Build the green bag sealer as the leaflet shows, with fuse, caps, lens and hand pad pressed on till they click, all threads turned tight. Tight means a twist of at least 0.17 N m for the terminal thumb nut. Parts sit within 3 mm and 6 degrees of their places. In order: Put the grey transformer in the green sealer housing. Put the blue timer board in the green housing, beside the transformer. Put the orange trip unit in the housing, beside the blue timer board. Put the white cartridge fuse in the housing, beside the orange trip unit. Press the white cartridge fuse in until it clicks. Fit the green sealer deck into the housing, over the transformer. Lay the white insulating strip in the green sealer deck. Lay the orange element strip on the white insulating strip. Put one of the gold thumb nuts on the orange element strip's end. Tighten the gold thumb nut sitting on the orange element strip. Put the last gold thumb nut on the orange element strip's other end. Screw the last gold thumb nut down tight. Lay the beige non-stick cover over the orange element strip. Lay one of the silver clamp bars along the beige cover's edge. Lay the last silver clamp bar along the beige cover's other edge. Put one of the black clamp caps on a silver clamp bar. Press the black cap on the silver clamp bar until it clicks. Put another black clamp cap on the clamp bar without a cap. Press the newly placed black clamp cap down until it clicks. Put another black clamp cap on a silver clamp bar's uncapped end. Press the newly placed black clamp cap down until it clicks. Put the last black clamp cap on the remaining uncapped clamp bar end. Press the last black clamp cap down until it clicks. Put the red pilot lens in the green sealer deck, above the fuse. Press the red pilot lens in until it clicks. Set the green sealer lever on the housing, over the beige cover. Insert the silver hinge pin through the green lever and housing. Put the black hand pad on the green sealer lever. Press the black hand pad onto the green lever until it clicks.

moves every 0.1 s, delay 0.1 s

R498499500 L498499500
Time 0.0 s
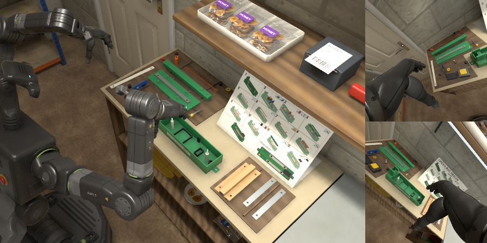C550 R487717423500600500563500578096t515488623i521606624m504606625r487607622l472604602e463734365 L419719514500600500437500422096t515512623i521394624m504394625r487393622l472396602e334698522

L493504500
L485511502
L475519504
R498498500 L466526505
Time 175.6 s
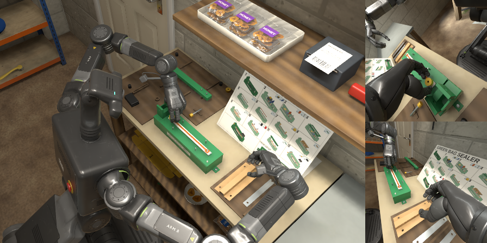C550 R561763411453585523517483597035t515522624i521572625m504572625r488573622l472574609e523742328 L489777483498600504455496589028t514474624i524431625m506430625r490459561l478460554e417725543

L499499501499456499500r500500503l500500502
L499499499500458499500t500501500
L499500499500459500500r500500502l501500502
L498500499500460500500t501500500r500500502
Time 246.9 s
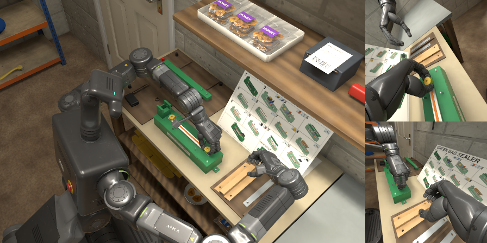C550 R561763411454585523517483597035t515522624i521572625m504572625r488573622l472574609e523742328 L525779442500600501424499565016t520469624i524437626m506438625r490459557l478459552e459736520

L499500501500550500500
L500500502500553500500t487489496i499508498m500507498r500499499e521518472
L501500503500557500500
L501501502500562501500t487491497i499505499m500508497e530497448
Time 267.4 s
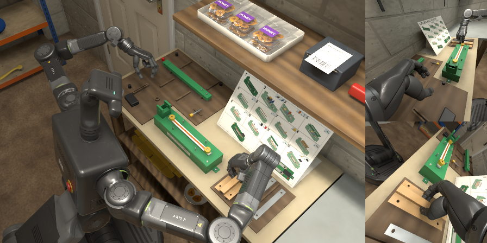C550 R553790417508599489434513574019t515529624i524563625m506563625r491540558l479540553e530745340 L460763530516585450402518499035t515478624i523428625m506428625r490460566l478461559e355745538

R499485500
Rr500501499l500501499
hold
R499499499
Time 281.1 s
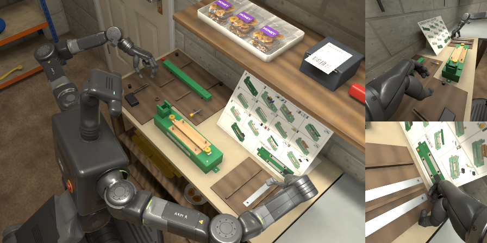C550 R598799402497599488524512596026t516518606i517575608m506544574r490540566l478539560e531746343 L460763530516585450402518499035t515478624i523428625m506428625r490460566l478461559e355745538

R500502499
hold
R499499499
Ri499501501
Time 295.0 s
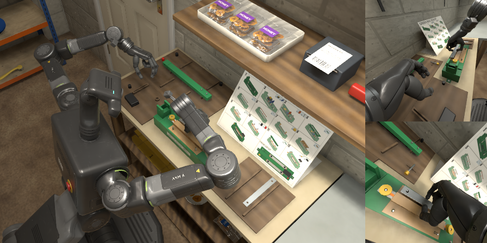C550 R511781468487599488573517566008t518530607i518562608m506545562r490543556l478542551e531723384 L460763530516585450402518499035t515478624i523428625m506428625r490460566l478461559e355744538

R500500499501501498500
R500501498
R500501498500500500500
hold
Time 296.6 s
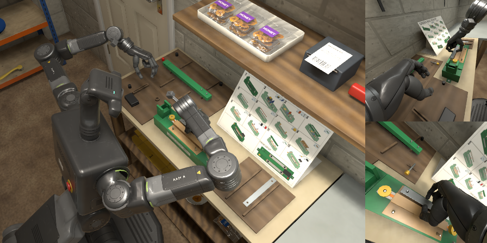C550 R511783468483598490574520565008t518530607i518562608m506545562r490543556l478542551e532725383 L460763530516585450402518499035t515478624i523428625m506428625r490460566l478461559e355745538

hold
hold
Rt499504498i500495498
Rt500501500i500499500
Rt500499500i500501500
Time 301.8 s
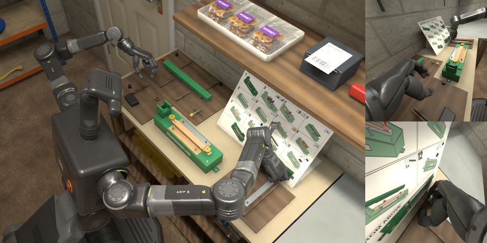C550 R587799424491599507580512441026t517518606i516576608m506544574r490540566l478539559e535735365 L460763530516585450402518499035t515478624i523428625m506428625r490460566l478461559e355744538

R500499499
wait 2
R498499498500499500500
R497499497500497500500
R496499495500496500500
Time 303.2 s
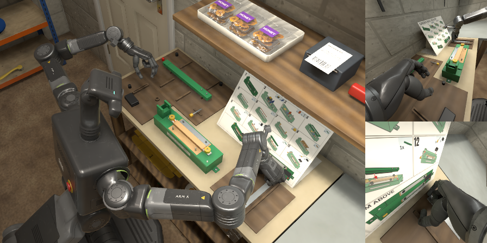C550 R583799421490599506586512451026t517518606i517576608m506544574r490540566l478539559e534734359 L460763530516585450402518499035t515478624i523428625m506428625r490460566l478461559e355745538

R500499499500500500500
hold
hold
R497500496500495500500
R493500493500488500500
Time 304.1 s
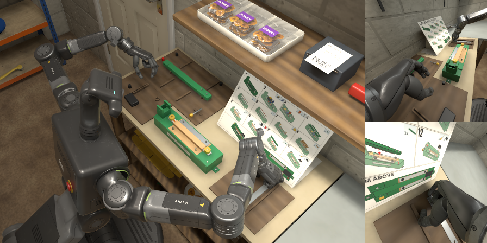C550 R581799418489599504594512467026t517518606i516576607m506544574r490540566l478539559e532735350 L460763530516585450402518499035t515478624i523428625m506428625r490460566l478461559e355745538

R487500485501481501500e490501471
R487500485500481501500i500499500e490500475
R487499485500481500500e489502475
R488500485500482500500e488504474
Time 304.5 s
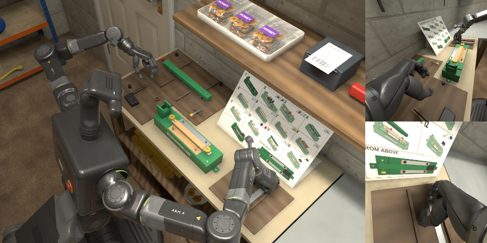C550 R575799412488599500599512496026t517518606i516576607m506544574r490540566l478539559e528735338 L460763530516585450402518499035t515478624i523428625m506428625r490460566l478461559e355745538

R488499485500482500500e487505474
R489499485500481500500e487503477
R489499486500481500500e486505476
R489499486500481500500e486505478
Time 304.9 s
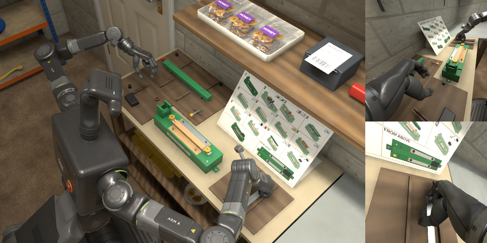C550 R570799406489599497597512522026t517518606i516575607m506544574r490540566l478539559e523737328 L460763530516585450402518499035t515478624i523428625m506428625r490460566l478461559e355745538

R489500486500482500500
R490499486500482501500
R491499486500481501500i500501500
R492499487500481500500
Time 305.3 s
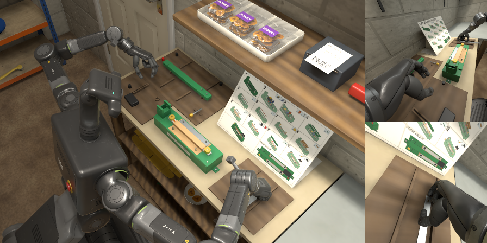C550 R567799401490599495589512544026t517518606i516575607m506544574r490540566l478539559e517739320 L460763530516585450402518499035t515478624i523428625m506428625r490460566l478461559e355745538

R494500488500481500500
R495500490500481500500
R497500492500485500500i500499500
R497499494500490500500
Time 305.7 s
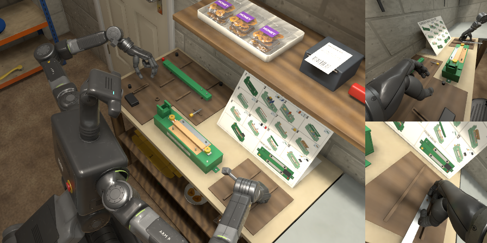C550 R564799396491599492572512568027t517518606i516576607m506544574r490540566l478539559e513741314 L460763530516585450402518499035t515478624i523428625m506428625r490460566l478461559e356745538

R499499497i500499501
R501499500i500499501
R502499502
R501499501
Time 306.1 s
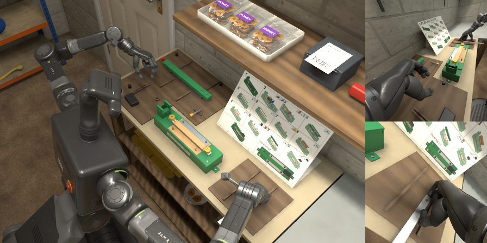C550 R564799395492599491566512574026t517518606i516575608m506544574r490540566l478539559e512742313 L460763529516585450402518499035t515478624i523428625m506428625r490460566l478461559e356745538

hold
hold
Ri500501500
hold
R499499500i500501500
hold
Ri500501500
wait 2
R497500498
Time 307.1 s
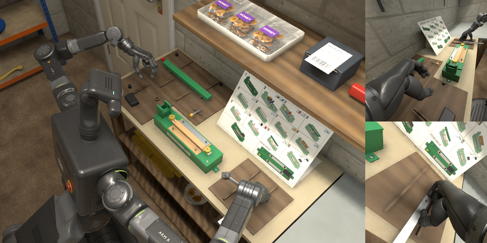C550 R564799395492599491566512574026t517518606i516576608m506544574r490540566l478539559e512741314 L460763530516585450402518499035t515478624i523428625m506428625r490460566l478461559e356745538

R495500495
R493500493i500499500
R493499493i500499500
R496499497
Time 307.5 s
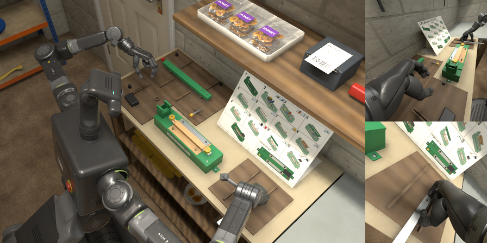C550 R562799393492599491566512574026t517518606i516576608m506544574r490540566l478539559e511742312 L460763530516585450402518499035t515478624i523428625m506428625r490460566l478461559e356745538

R501499500
hold
hold
hold
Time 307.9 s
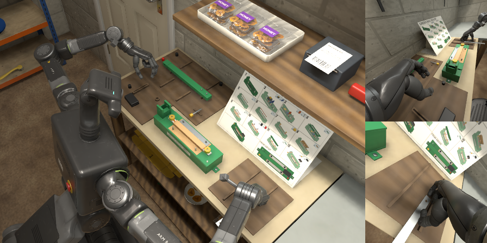C550 R562799393492599491566512574026t517518606i516575608m506544574r490540566l478539559e511742312 L460763530516585450402518499035t515478624i523428625m506428625r490460566l478461559e356745538

R499494499500498500500t500502500i500497500
R497490498501494500500t500504500i500496500
R493488495502484500500t500504500
R489490492502474500500t500501500
R487490490503468500500i500499500
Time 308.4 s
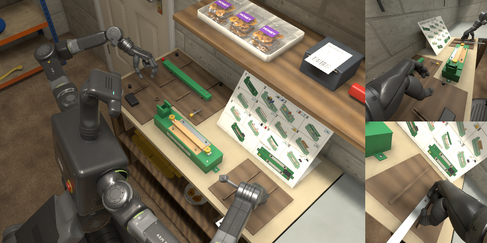C550 R561796392493599491558511580021t516521606i517572608m506544574r490540566l478539559e509742311 L460763530516585450402518499035t515478624i523428625m506428625r490460566l478461559e356745538

R486490490504465500500t500498500i500499500
R485489490504463499500t500503500i501495499m500500498r500501498l501500499
R485490490503463499500t500501500i500499500m500500501r500501500l501500500
R485490489503463500500t500505499i500497499m500500499r500500499l500500499
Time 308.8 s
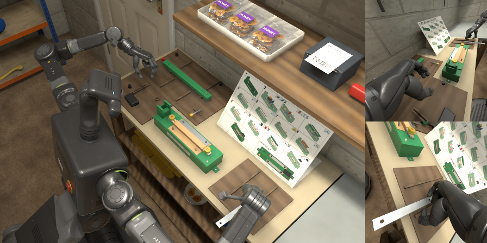C550 R556793389496600493522508597021t516521606i517571608m506544574r490540566l478539559e507743308 L460763529516585450402518499035t515478624i523428625m506428625r490460566l478461559e356745538

R485490489503464500500t501500500i499503500m500500501r500500501l500500501
R486490490503465500500e507494505
R487491491503467500500t500499501r500500501
R490497493503474500500
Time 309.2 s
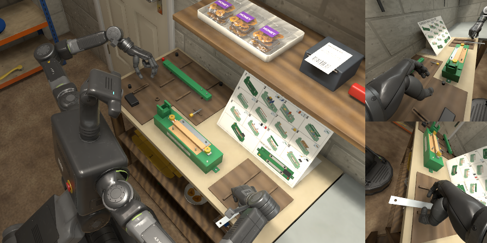C550 R550789385500600497466503594018t517523606i517570607m506544574r490540566l479539560e508743310 L460763529516585450402518499035t515478624i523428625m506428625r490460566l478461559e355744538

R492505494502481500500
R496509497
R499510499500497500500
R500508499
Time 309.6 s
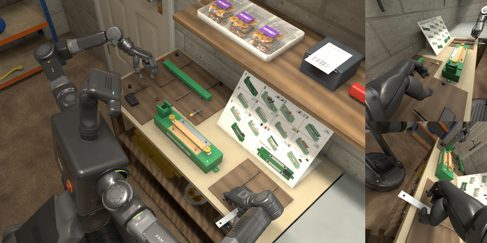C550 R547790383501600501441500581019t517523607i517571607m506544574r490540566l479539560e510742311 L460763529516585450402518499035t515478624i523428625m506428625r490460566l478461559e355744538

R500504499
hold
R499500500
hold
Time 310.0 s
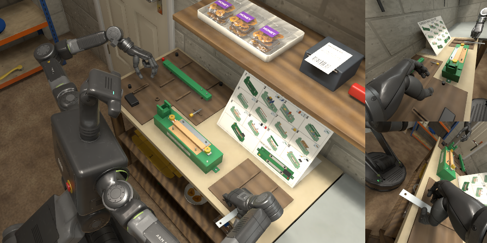C550 R547792383501600500441500581019t517523607i517571607m506544574r490540566l479539560e510742311 L460763529516585450402518499035t515478624i523428625m506428625r490460566l478461559e355744538

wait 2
R498504500
R496510500
R495515500499500501500
R496516500
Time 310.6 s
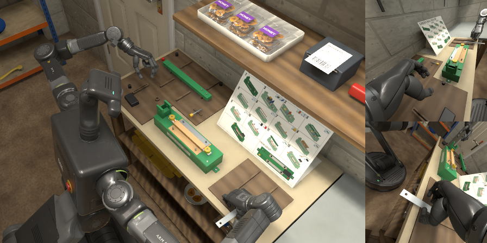C550 R546794383500600500441500581019t517523607i517571607m506544574r490540566l479539560e510743311 L460763529516585450402518499035t515478624i523428625m506428625r490460566l478461559e355744538

R497514500
R498510500
R499505500
hold
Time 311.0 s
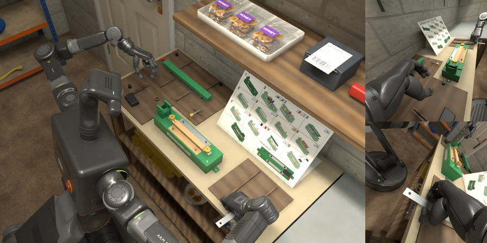C550 R545800383500600499441500581019t517523607i517571607m506544574r490540566l479539560e510744311 L460763529516585450402518499035t515478624i523428625m506428625r490460566l478461559e355744538

Ri500500501
Rt500503499i500498501
Rt501505500i501496501
hold
Ri500496501
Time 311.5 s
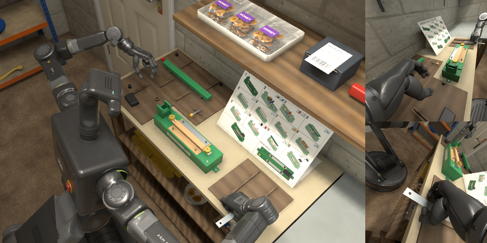C550 R545800383500600500441500581017t517524606i517570607m506544574r490540566l479539560e510744311 L460763530516585450402518499035t515478624i523428625m506428625r490460566l478461559e355744538

R500501499t500502500i500496501
Rt499497499i500495500
Ri500495500
Rt500496500i501495500
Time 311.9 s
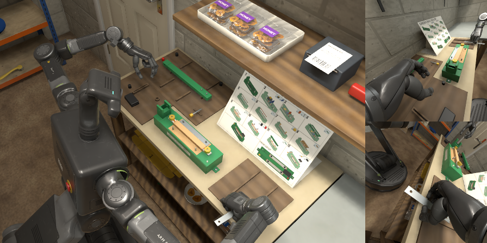C550 R545800383500600500441500581012t517528607i517566608m506544574r490540566l479539560e510744311 L460763530516585450402518499035t515478624i523428625m506428625r490460566l478461559e355744538

Ri500495500
Rt500501500i500499499
Rt500505499i500497498m500500499r500500498l500500498
Rt501508498i501495497m500500497r500500497l501500497
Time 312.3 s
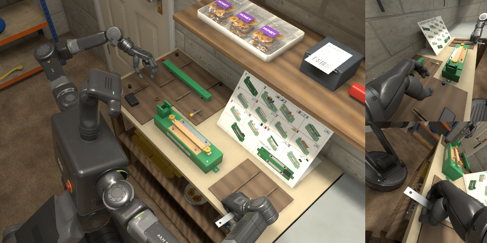C550 R545801383500600500441500581013t517524606i518561608m506544574r490540566l479539560e510744311 L460763529516585450402518499035t515478624i523428625m506428625r490460566l478461559e355744538

Rt501508497i501494497
Rt501507498i501493498m500500497r500500497l501501497
Ri501493498m500500497r500500497
Rt500503499i501495499m500500497l500500498
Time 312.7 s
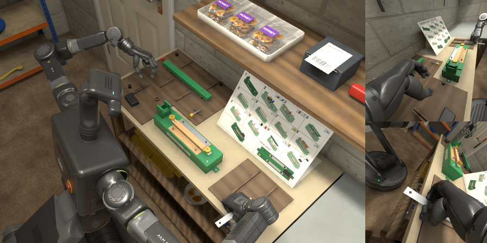C550 R545801383500600500441500581007t518529606i518561607m506544571r490540563l479539557e510744311 L460763529516585450402518499035t515478624i523428625m506428625r490460566l478461559e356744538

Rt500501499i501496499m500500497r500500497l500500498
Rt499501499i501495498r500501498l500501499
hold
hold
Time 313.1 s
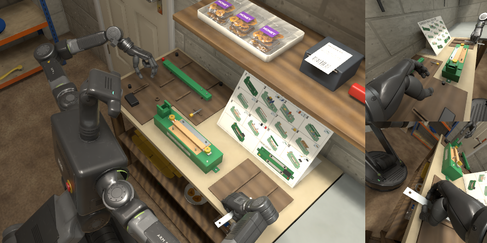C550 R545800383500600500441500581008t518530607i518561608m506544567r490540560l479540554e510744311 L460763529516585450402518499035t515478624i523428625m506428625r490460566l478461559e355744538

hold
R500496499
R500492499
R500487500
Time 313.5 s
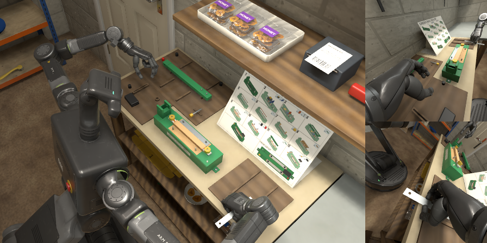C550 R545800383500600499441500581008t517529607i518561608m506544567r490541559l479541554e510744311 L460763529516585450402518499035t515478624i523428625m506428625r490460566l478461559e355744538

R499483500
R499483500t500503497i501494497
R499487500
R499492500t500505497i501493497m500501498r500501499l500500499
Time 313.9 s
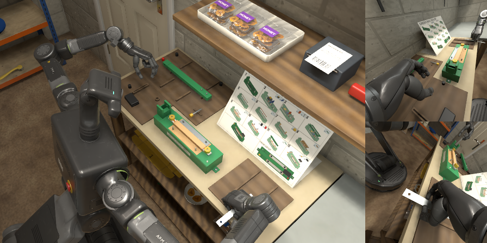C550 R545795383500600499441500581008t517529607i518561608m506544567r490541559l479541554e509743311 L460763529516585450402518499035t515478624i523428625m506428625r490460566l478461559e355744538

hold
Rt500506496m500501498r500501498l500501498
hold
Ri501492497m500500498r499501498l500501498
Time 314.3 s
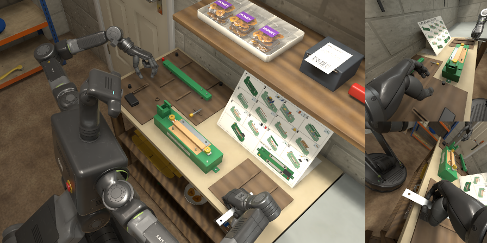C550 R545793383500600499441500581008t517529608i518561607m506545565r490542558l478541553e509743311 L460763529516585450402518499035t515478624i523428625m506428625r490460566l478461559e355744538

R498497503500498500500
R495493509500494499500
R489486519499487498500e512492512
R482479529499479496500e519486521
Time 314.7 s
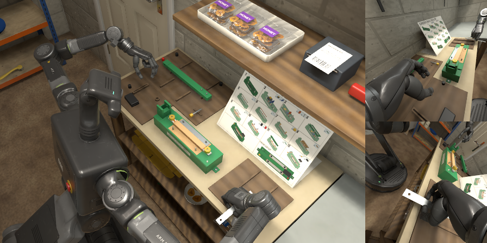C550 R545793384500600499440500580008t517530608i518561608m506545563r490543556l478542551e510743312 L460763529516585450402518499035t515478624i523428625m506428625r490460566l478461559e355744538

R477473538498474495500e523482528
R474472542498471495500e526481536
R472474544498469495500e526479541
R471478546498469495500
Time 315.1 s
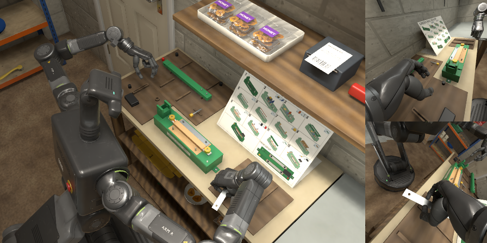C550 R537783398507600498416507554008t517530608i518561608m506545563r490543556l478542551e519736323 L460763530516585450402518499035t515478624i523428625m506428625r490460566l478461559e356745538

R471483547498469494500
R471489548499469495500e521483558
R470495549499469495500e517485561
R470498549499470495500e512484566
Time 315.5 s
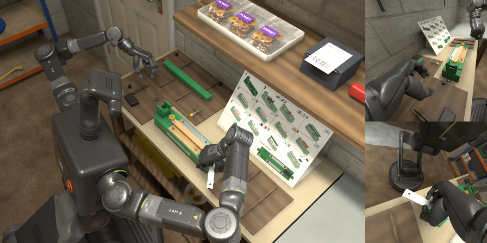C550 R525776417515599500402515513008t517530608i518561608m506545563r490543556l478542551e529728343 L460763530516585450402518499035t515478624i523428625m506428625r490460566l478461559e356745538

R470499548499470495500
R470500548498470495500
R472499546499471495500e496491567
R474499543499473495500
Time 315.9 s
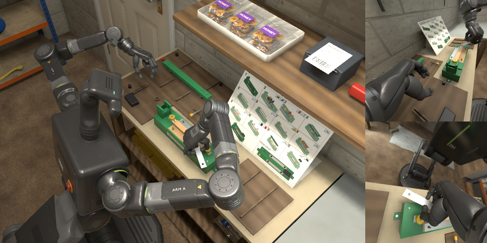C550 R515776435520598504405520476008t517530608i518561608m506545563r490543556l478542551e532724371 L460763530516585450402518499035t515478624i523428625m506428625r490460566l478461559e355745538

R478500534499478496500
R484503525500484497500
R491506515500490498500
R496509505
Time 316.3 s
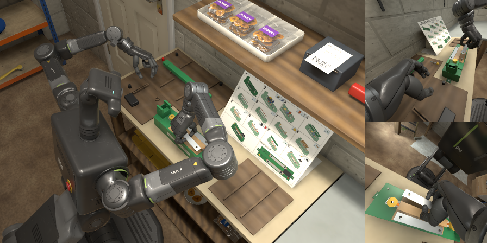C550 R505777453524597510422525443008t517530608i518561608m506545563r490543556l478542551e529722392 L460763530516585450402518499035t515478624i523428625m506428625r490460566l478461559e355744538

R499509500501499500500
R500506498e500501502
R500502499
R499500499500500500500
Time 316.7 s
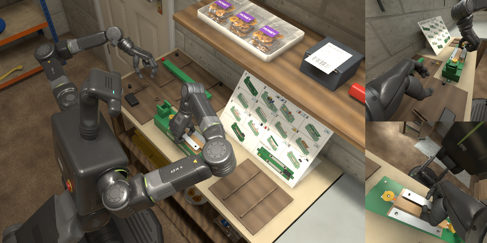C550 R504780455524596512425526440008t517530608i518561608m506545563r490543556l478542551e529723394 L460763530516585450402518499035t515478624i523428625m506428625r490460566l478461559e356745538

hold
hold
hold
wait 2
R500498498
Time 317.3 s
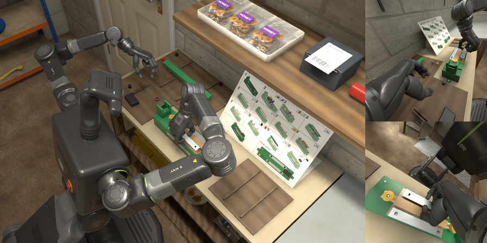C550 R504781455524596511425526439008t517530608i518561608m506545563r490543556l478542551e529723394 L460763530516585450402518499035t515478624i523428625m506428625r490460566l478461559e356745538

hold
hold
R500499498
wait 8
R500501498500500497500
R500503498501501495500
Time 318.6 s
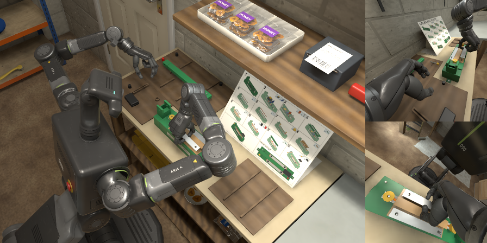C550 R504780455524596511425526440008t517530608i518561608m506545563r490543556l478542551e529723394 L460763530516585450402518499035t515478624i523428625m506428625r490460566l478461559e356745538

R500504498501501496500
R500502498
R500501498
R500501498
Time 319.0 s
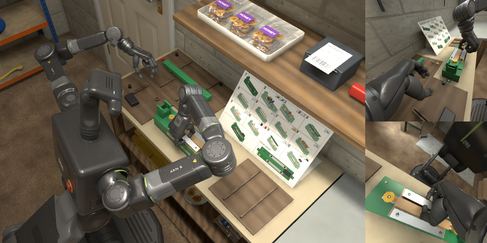C550 R504782455529595512425530440008t517530608i518561608m506545563r490543556l478542551e529723394 L460763530516585450402518499035t515478624i523428625m506428625r490460566l478461559e356745538

hold
R499500499500500499500
hold
R499500499499500499500
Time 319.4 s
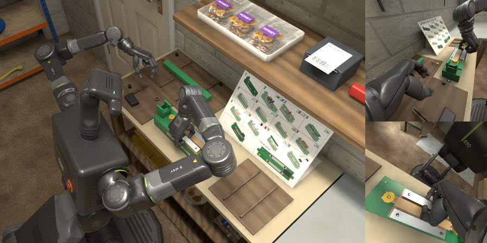C550 R504783454529595512425530440008t517530607i518561608m506545563r490543556l478542551e529723394 L460763530516585450402518499035t515478624i523428625m506428625r490460566l478461559e356745538

R500500499
R500500500499501499500
R500499499
R499499498500499499500
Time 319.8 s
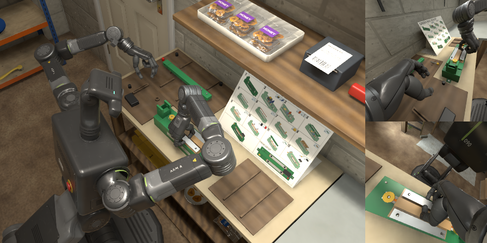C550 R504783454530595511426530440008t517530607i518561608m506545563r490543556l478542551e528723395 L460763530516585450402518499035t515478624i523428625m506428625r490460566l478461559e356745538

R499499498501498497500
R499500499503499495500
R499500499503501496500
R500499498502501498500
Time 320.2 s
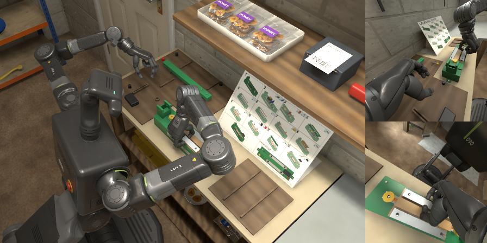C550 R504783455534593512428534440008t517530607i518561608m506545563r490543556l478542551e528722395 L460763530516585450402518499035t515478624i523428625m506428625r490460566l478461559e356745538

R500499499
R500499499
hold
hold
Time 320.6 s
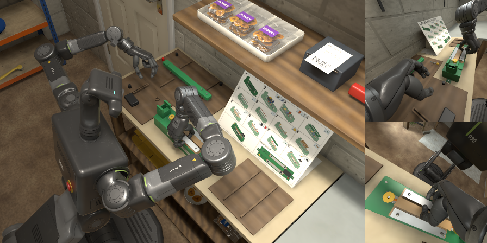C550 R505783455536593513428536441008t517530607i518561608m506545563r490543556l478542551e528722395 L460763530516585450402518499035t515478624i523428625m506428625r490460566l478461559e356745538

hold
R500497499501500499500
R500495499
R500494499502500498500
R500495499
Re498494500
